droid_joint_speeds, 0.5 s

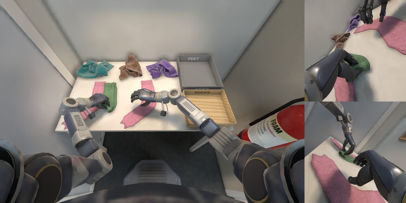R joints 21 32 -64 59 107 -45 -91, 494 89 865, 12 56 -82, 17 80 57, 50, tips 15 14 125, 21 79 126, 4 79 125, -13 80 122, -27 82 110. L joints 9 15 28 78 38 -77 -76, 494 291 825, 14 -9 -99, -81 57 -16, 6, tips 15 -35 125, 22 -56 127, 4 -57 125, -13 -51 122, -28 -50 109. Torso joints 662. Base. Head 0 58. Camera 101 0 1509, 53 0 -85, 0 -100 0

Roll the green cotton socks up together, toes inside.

[0.00, 0.00, 0.00, 0.00, 0.00, 0.00, 0.00, 0.48, 0.000, 0.000, 0.000, 0.000, 0.000, 0.000, 0.000, 0.000, 0.000, 0.000, 0.000, 0.000, 0.000, 0.000, 0.000, -0.03, 0.01, -0.03, 0.07, -0.11, -0.02, 0.14, 1.00, 0.000, 0.000, 0.000, 0.000, 0.000, 0.000, 0.000, 0.000, 0.000, 0.000, 0.000, 0.000, 0.000, 0.000, 0.000, 0.000, 0.000, 0.000, 0.000, 0.00, 0.00]
